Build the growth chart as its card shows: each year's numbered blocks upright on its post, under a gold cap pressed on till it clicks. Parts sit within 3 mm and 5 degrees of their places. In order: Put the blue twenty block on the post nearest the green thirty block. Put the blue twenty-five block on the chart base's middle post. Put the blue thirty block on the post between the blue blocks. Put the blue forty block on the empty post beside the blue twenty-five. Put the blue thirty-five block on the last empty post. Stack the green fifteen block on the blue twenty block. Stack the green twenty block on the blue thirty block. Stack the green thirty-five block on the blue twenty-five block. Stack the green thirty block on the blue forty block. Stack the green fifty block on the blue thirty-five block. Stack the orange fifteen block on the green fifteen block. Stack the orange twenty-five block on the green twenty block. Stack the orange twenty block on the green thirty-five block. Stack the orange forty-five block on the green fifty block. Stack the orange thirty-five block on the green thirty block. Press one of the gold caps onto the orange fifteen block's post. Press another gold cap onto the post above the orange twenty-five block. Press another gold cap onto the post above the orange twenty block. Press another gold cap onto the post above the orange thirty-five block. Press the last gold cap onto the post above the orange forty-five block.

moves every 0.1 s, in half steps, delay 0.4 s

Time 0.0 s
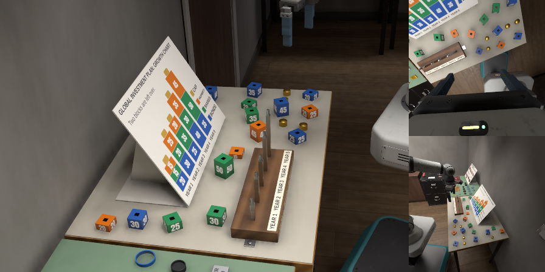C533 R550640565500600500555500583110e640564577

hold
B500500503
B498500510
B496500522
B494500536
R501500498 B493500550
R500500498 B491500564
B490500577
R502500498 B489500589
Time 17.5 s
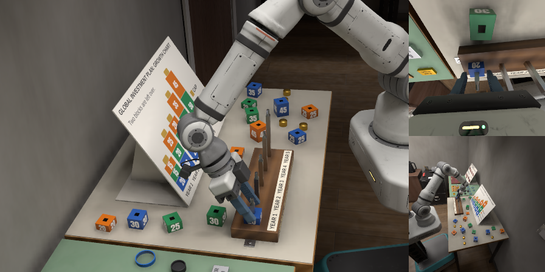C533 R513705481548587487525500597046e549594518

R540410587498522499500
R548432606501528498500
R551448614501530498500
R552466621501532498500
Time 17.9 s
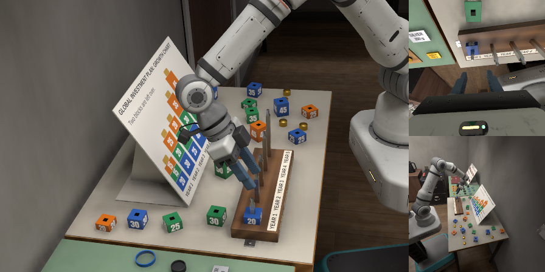C533 R515683485547587486528501596046e559583524

R554480623501532498500
R554496623501534498500
R554506623503534499500
R553520625503532499500
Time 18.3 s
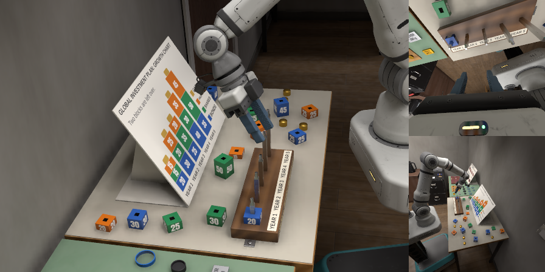C533 R524668504544587477545501589046e576572538

R552532622502530501500
R549548619500530500500
R547562612501530498500
R543582602503526499500
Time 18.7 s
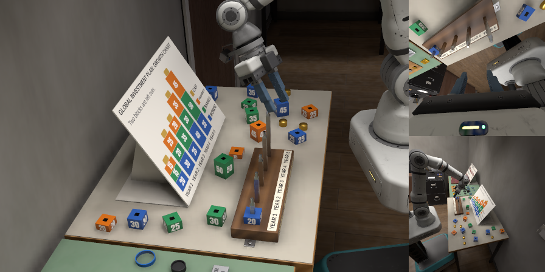C533 R534666529538587467565501576046e590566547

R537598589503522499500
R529610568503516499500
R520612547503512499500
R509594525
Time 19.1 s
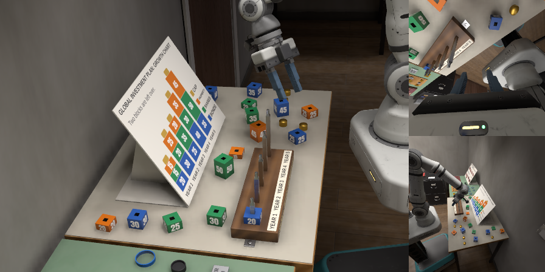C533 R544674552530586459579502561046e595566553

R504570510502502501500
R500542504
R501524503
R500510500
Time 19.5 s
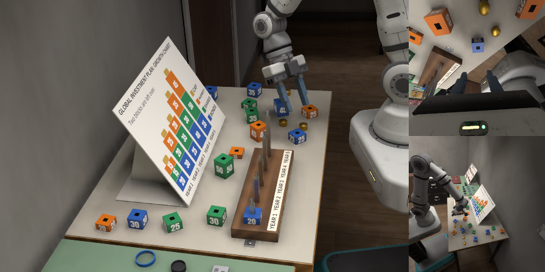C533 R550695566525586456587501550046e583570564

hold
hold
hold
R499520502500502500500
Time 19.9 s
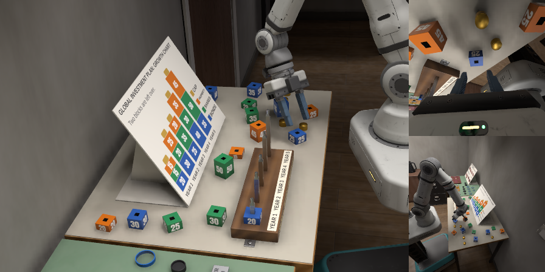C533 R550705568524587456587501549046e576574570

R499540502
R499554502
R500550500
R503538499
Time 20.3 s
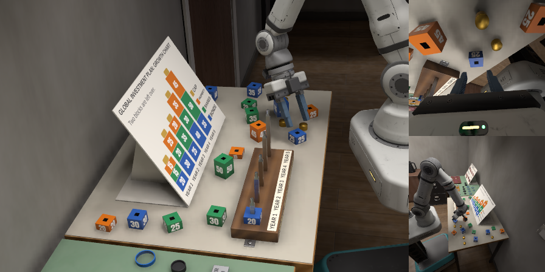C533 R550705568524587457587501549046e576574570

R500522500
R500508500
R500502500
hold
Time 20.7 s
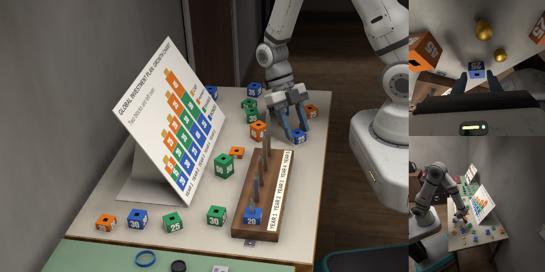C533 R550715568524587456587501549046e568579574

R500500500500500500460
R500500500500500500460
R500500500500500500460
R500500500500500500460
R500500500500500500464
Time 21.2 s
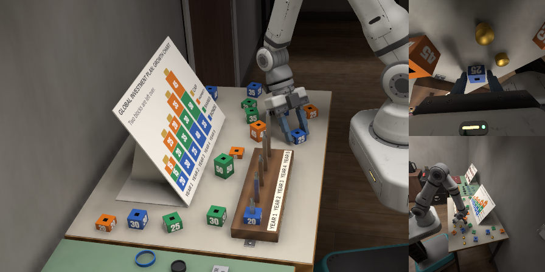C533 R550717568524587456587501549046e566581576

hold
hold
hold
hold
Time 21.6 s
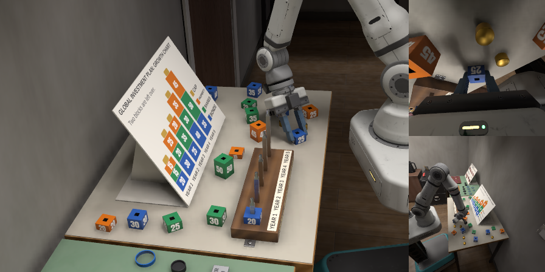C533 R550717568524587456587501549035e566581576

hold
R500478500
R498452499
R498414495500498500500
R494390487500494500500
R487372473500488500500
R479370457498482499500
R469378438499476497500
R461392420499468497500
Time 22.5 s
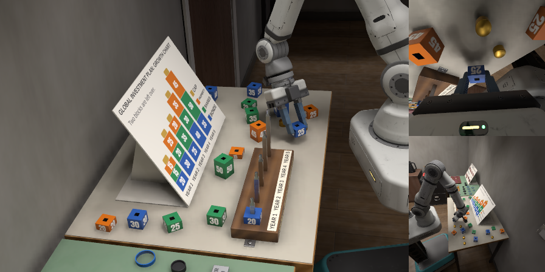C533 R550709567524587457587501549035e573576571

R451414402498460499500
R443436390498456499500
R438466382498452499500
R436490377498450499500
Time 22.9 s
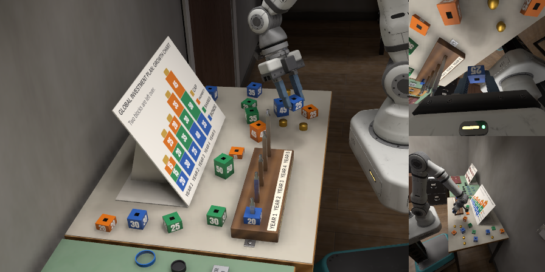C533 R546684560528587460581500558035e589567557

R436516377497450501500
R438534382497452501500
R447554401498460499500
R461564426498470499500
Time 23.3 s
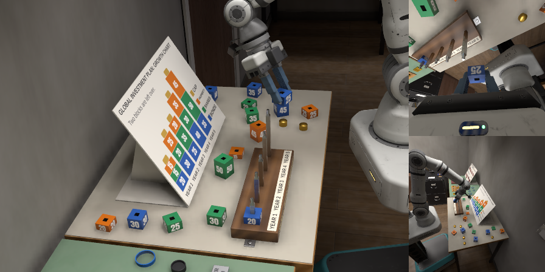C533 R536670539539587471561500580035e589567549

R476558458497484501500
R490542483
R498524495499498502500
R501514498
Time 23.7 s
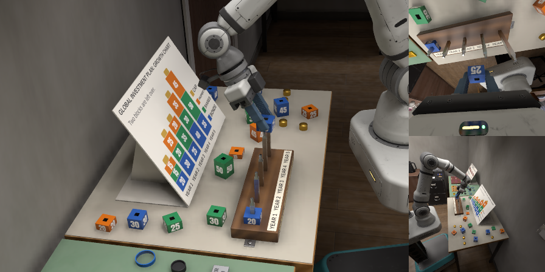C533 R524675517547587485532500595035e572573540

R500506500
hold
hold
hold
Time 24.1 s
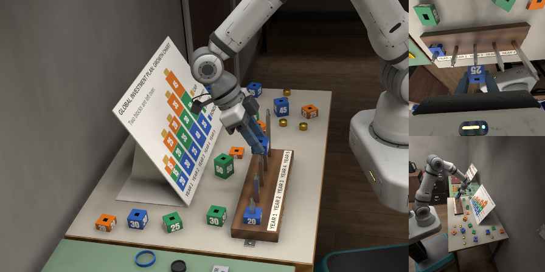C533 R521684511548587487525501597035e565577536

R500504500
R502508501
R502514501
R500516500
R500520500
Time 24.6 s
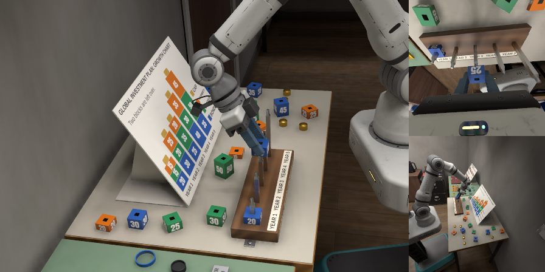C533 R521685511548587487524501597035e564578535

R500528500
R500540500
R500552500
R501566503
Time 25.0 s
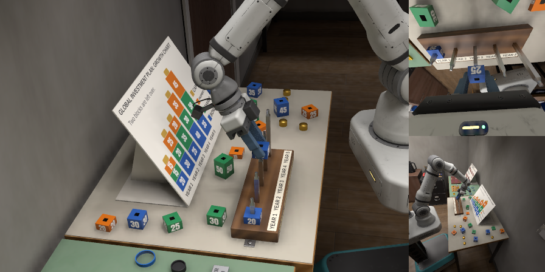C533 R521687511548587487524501597035e563578535

R501572503
R501562503
R501546503
R501528503
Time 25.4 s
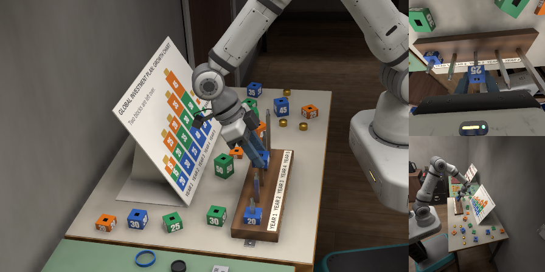C533 R521695511548587487524501597035e559581534

R501516503500498500515
R501506503500498500511
hold
hold
